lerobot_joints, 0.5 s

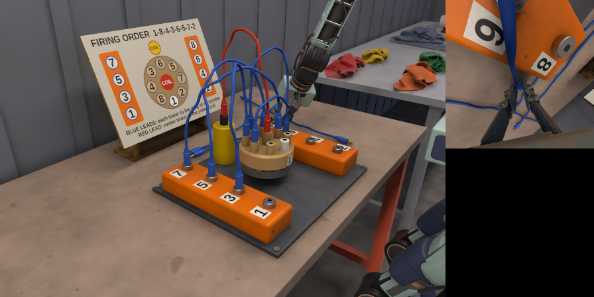R joints -11 39 0 120 -111 14 -16, 560 36 834, 46 -15 -88, 65 72 22, 16. Torso joints 364. Base. Camera -32 1007 1311, 58 -68 -45, -76 -65 0
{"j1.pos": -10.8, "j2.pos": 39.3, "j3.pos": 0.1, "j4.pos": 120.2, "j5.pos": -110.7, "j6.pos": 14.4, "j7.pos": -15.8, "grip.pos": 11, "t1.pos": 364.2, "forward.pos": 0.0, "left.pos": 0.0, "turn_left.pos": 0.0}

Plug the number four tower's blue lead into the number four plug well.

{"j1.pos": -17.1, "j2.pos": 31.0, "j3.pos": -5.9, "j4.pos": 125.7, "j5.pos": -86.3, "j6.pos": 12.6, "j7.pos": -33.8, "grip.pos": 0, "t1.pos": 364.2, "forward.pos": -0.1, "left.pos": 0.2, "turn_left.pos": 0.0}
